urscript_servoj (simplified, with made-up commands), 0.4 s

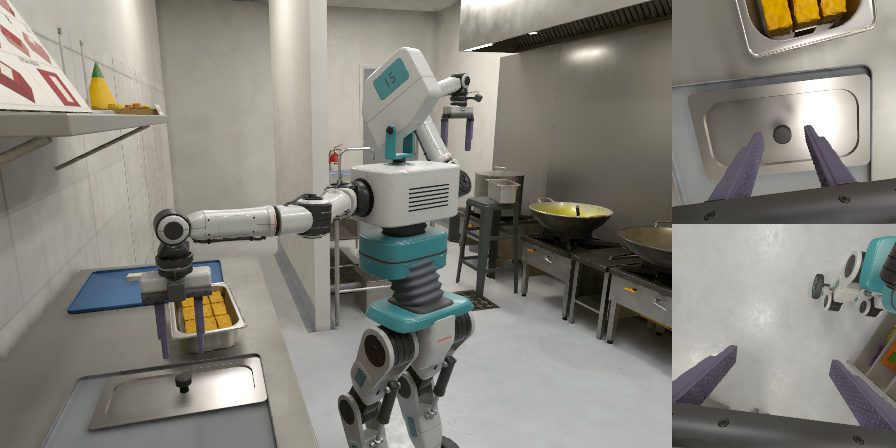R joints 153 -17 89 90 28 105 97, 233 -452 423, 0 0 -100, 0 100 0, 128. L joints 85 137 -85 55 -87 93 -99, -136 764 94, 2 -1 -100, -30 -95 0, 56. Torso joints 353. Base. Camera -1007 977 555, 80 -55 -23, -56 -83 -1
right: servoj([2.6643, -0.2945, 1.5553, 1.5731, 0.4919, 1.8370, 1.6942])
right: rq_move(0)
left: servoj([1.4902, 2.3919, -1.4913, 0.9608, -1.5197, 1.6298, -1.7323])
left: rq_move(143)
set_torso([0.353])
set_base([0.000, 0.000, 0.0000])

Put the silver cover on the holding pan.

left: servoj([1.4866, 2.3902, -1.4943, 0.9478, -1.5259, 1.6198, -1.7378])
set_base([0.000, 0.000, -0.0001])
